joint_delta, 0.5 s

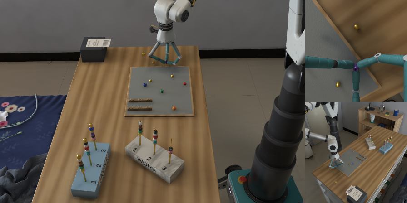R joints 49 78 -84 115 66 -64 -155, 402 -438 814, 0 0 -100, -95 -30 0, 8, tips 0 -10 167, 8 5 167, -10 5 167. Torso joints 460. Base. Camera 552 836 1729, -5 -75 -66, -100 9 -4

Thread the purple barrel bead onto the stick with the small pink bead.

R549405490597463387742492t500502499i497498498m503498499 T499 B500500500
